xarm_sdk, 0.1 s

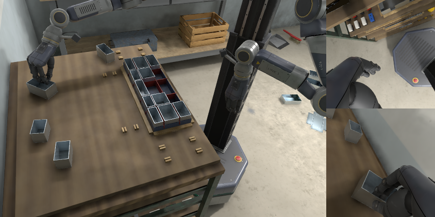R 598 -534 940, 17 3 -98, 98 14 17, 0, tips 15 37 125, 24 52 125, 6 53 126, -10 40 66, -22 39 59. L 140 88 880, -60 23 -76, -75 15 64, 96, tips 15 12 123, 21 -106 124, 4 -106 125, -13 -107 122, -28 -104 102. Base. Camera 1005 242 1576, -61 -37 -70, -56 82 6
right.set_servo_cartesian([597.8, -534.2, 939.7, 169.9, -0.3, 98.0])
right.set_gripper_position(0)
right.move_thumb(15.3, 37.4, 124.6)
right.move_index(24.4, 51.6, 125.4)
right.move_middle(6.5, 52.6, 125.5)
right.move_ring(-9.8, 40.2, 65.8)
right.move_little(-21.6, 39.3, 59.3)
left.set_servo_cartesian([139.8, 87.7, 880.1, 140.1, 4.8, -105.1])
left.set_gripper_position(850)
left.move_thumb(15.1, 12.0, 123.1)
left.move_index(21.1, -105.7, 124.2)
left.move_middle(4.0, -106.2, 125.3)
left.move_ring(-12.5, -106.9, 121.6)
left.move_little(-28.1, -104.4, 102.2)
base.move(0.0, 0.0, 0.0)

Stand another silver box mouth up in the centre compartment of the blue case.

right.set_servo_cartesian([598.1, -534.1, 945.4, 170.0, -0.2, 98.0])
right.move_thumb(15.3, 43.3, 121.6)
right.move_index(22.4, 48.6, 123.4)
right.move_middle(6.5, 50.6, 123.5)
right.move_ring(-9.8, 40.1, 65.7)
right.move_little(-21.3, 39.3, 59.0)
left.set_servo_cartesian([139.8, 87.9, 880.1, 140.1, 4.8, -105.1])
base.move(0.1, 0.1, 0.0)
